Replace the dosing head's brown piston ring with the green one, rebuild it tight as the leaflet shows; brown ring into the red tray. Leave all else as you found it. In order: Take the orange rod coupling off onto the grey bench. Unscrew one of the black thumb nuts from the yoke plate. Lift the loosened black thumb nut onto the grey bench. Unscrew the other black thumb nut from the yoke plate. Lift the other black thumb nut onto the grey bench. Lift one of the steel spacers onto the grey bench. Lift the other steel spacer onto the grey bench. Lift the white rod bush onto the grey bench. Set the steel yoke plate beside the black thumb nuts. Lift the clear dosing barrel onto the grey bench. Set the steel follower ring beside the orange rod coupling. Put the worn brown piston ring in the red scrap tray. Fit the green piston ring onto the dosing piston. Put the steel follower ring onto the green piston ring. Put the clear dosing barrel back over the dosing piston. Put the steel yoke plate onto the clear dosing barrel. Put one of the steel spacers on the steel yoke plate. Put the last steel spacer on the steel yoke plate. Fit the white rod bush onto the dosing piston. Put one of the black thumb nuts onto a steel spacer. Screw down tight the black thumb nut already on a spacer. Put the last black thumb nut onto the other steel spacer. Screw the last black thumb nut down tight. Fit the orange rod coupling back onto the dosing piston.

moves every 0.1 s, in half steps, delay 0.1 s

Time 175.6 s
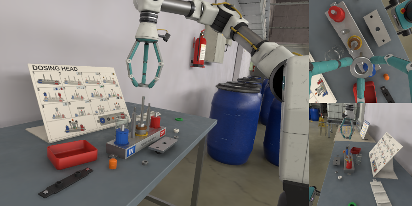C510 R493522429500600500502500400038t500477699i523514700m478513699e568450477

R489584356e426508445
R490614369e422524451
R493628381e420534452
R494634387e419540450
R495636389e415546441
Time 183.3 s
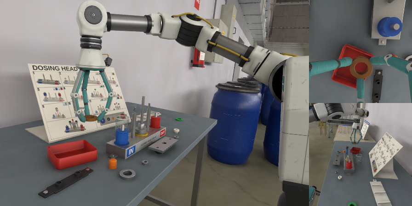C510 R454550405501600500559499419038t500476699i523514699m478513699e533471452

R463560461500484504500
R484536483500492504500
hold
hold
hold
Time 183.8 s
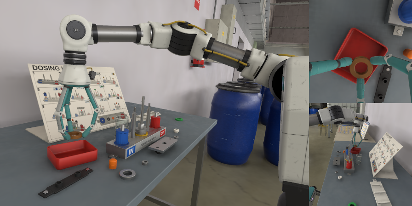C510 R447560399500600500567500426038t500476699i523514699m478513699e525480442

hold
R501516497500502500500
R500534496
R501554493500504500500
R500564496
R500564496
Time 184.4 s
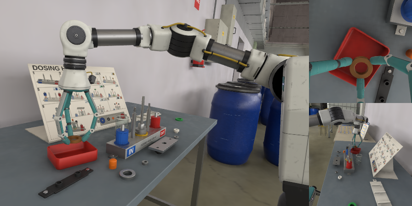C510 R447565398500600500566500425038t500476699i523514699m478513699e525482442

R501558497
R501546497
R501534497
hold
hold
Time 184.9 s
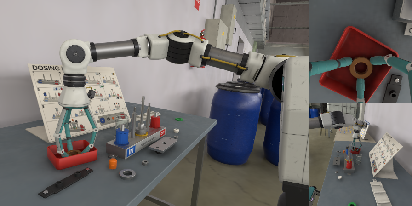C510 R447576398500600500565500424038t500476699i523514699m478513699e524488443

hold
R501500497
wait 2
R501500497500498500500t500505499i493496498m507496498
Rt500501500i500500501m500500501
Rt500499500i501500500m499500500
R501498497t500498500i502501500m499501500
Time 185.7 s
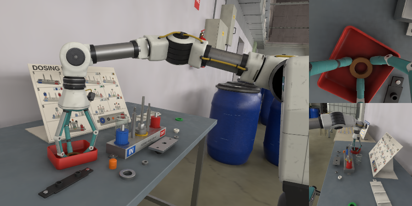C510 R447577398500600500566500425039t500475699i523514699m477513699e523489443

R501484497500502500500t500498500i502501500m498501500
R501468497t500498500i503502500m498502500
R501452497t500495500i504502500m496503500
R504446498m497502500
R502446499
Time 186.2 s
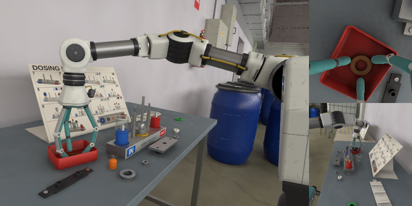C510 R447572398500600500565500424050t500470699i527516699m473516699e524486443

R502450499t500499500
R501462497t500499500
hold
hold
hold
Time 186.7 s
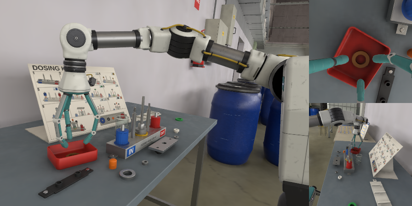C510 R447565398500600500565500424053t500467699i528517699m472516699e525483442

hold
Rt500496501i503501501m497502501
Rt500481504i516509504m483509504
Rt500459504i535520504m464520504
Rt500453501i546527500m454526500
Rt500458496i537522496m463522496
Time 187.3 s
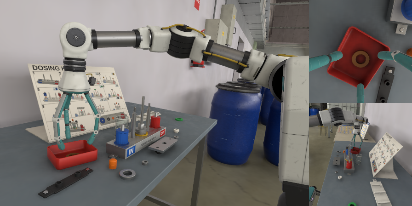C510 R447565398500600500565500424095t500445703i546526704m454526704e525483442

Rt500477496
hold
Ri502501499m498501499
hold
R501486497t500505500i496497500m504497500
R501466497t500511500i491494500m509494500
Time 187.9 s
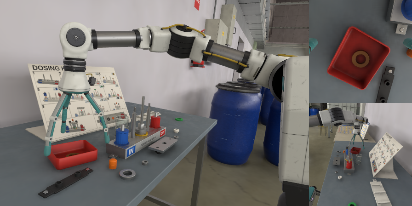C510 R447565398500600500565500424175t500404700i583548700m417548700e525483442

R501438497t500511500i490494500m510494500
R501412497t500511500i490495500m509495500
R505392502t500511500i490495500m510495500
R508378508t500511500i490495500m509495500
R517378519502502499500t500511500i491494500m509495500
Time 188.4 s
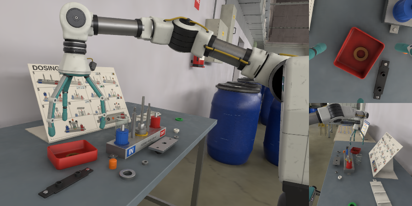C510 R447548399500600500565500424137t500425700i565538700m435538700e527475441

R528386534502506499500t500511500i491494500m509495500e531444517
R544410555502508499500t500511500i490494500m509494500e542446545
R561440580500512500500t500511500i490495500m509494500e554452579
R572468599500514500500t500511500i490494500m510494500e567464602
R580486611500516500500t500511500i490494500m510495500
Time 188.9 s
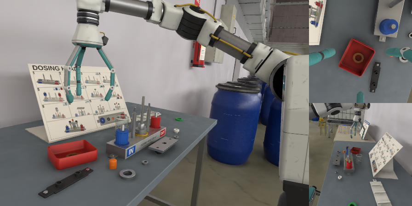C510 R454532408499600500561501421106t500441700i551530700m447530700e533466447

R582494612499516498500t500511500i490494500m510495500
R584496612499516498500t500512498i490494498m510494500
R584500612499516498500t500512487i490494487m510494492
R583504610501516497500t500512476i490494478m510494482
R581510611501518497500t500510472i491495472m510494471
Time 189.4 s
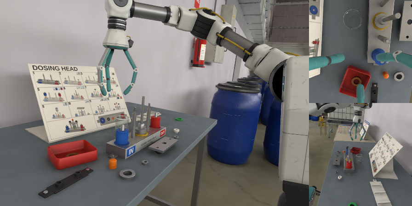C510 R472531434499600500551500414060t500464686i531518687m467519691e553461473

R581516609501516497500t500501500i498499499m503498498e590506581
R581522609500516500500t500504499i495497497m506497496
R581528609500516500500t500502493i499500493m502499490
R580534607502516499500t500503493i497499494m503499493
R579542605501516497500t500503498i497499498m502499499
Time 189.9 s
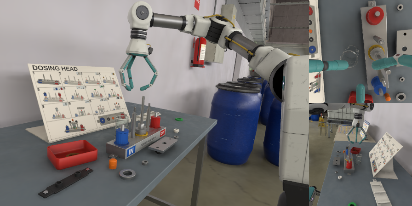C510 R486535454499600500542500409044t500471671i524514671m476514672e568462486

R576546604501516497500t500499500i501501500m498501500
R578548603499516498500t500502496i498499496m502499495
R576548604500516500500t500503496i496497496m504497494e591534547
R576548604500516500500t500499497i502501497m498501496
R576548604502514499500t500497499m497502498
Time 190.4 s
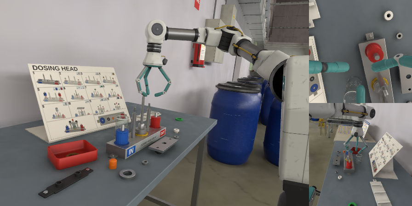C510 R502545476500600500532500405038t500473668i521513669m478513669e586469498

R578548603502514499500
R576550604502514499500
R578550603502516499500
R578550603500516500500
R578548603502516499500e577544516
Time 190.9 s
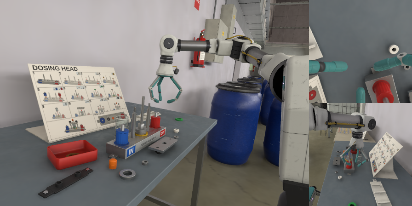C510 R518556499499600500521500402048t500470668i526515668m474515668e608479506

R576548604502516499500e573540512
R576548604502516499500e568544510
R576548604500516500500e563554509
R576548602500514500500e560552507
R574546599502514499500e554550504
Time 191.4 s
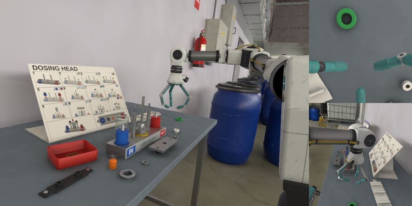C510 R532565519499600500511500401048t500470668i526515668m474515668e620486508

R568546590502514499500e542538501
R557546575502512499500
R542546556
R525538533502504499500
R513524514
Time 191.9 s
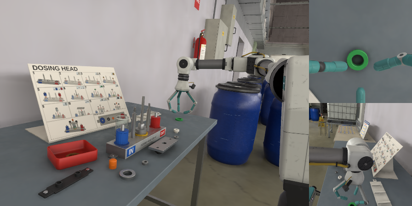C510 R544576536500600500503500400048t500470668i526515668m474515668e629495508

hold
R502500499
hold
hold
R499510498
R496522500
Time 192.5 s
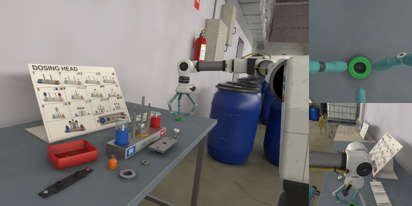C510 R545578537500600500503500400048t500470668i526515668m474515668e629495508

R496536500
R497540499
R499534498
R501526497
R501514497
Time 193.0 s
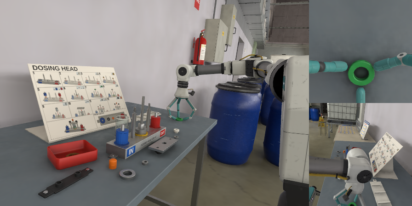C510 R544585537500600500503500400048t500470668i526515668m474515668e628497509

hold
hold
Rt500502500i498498500m502499500
Rt500505500i496497500m504497500
Ri496497500m504497500
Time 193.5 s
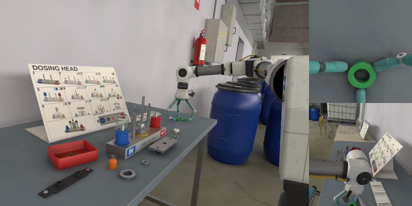C510 R544586537500600500503500400045t500471667i525514668m475515668e628497509

Rt500504501i496498500m504497500
Rt500501500i498499499m502499499
Rt500503498i495498497m505497497
Rt500506497i492496496m508496496
Rt500506497
R501494497
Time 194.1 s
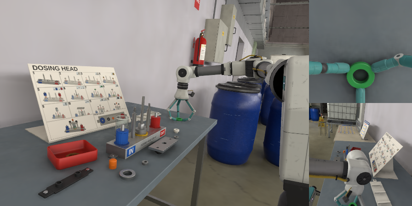C510 R544586537500600500503500400038t500475666i522513667m478513667e628497509

R500474496i493496497
R497448488
R480418461
R464402428e488466497
R449394398e471460498
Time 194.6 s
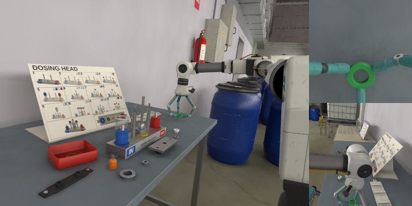C510 R543578535500600500503500400038t500475666i522513667m478513667e628496509

R440394384e462454497
R437394377e455452496
R436394375e445448494
R437394372e441444491
R437394372e433444488
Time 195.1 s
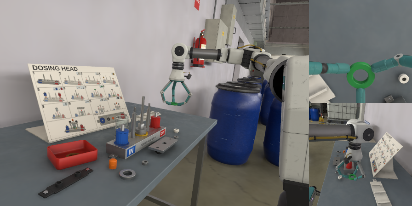C510 R531558512500600501503501400038t500475666i522513667m478513667e621487508

R438396374e432442484
R436396375e425440478
R435402371e421440474
R432410366e416438467
R430424360
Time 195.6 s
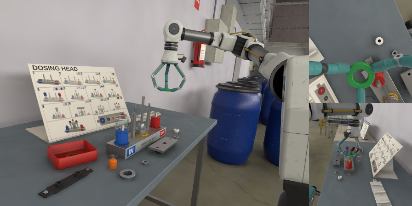C510 R518538487500600501503501400038t500475666i522513667m478513667e606474504

R427440355
R423458350
R422478348e396462447
R424506352
R431536362
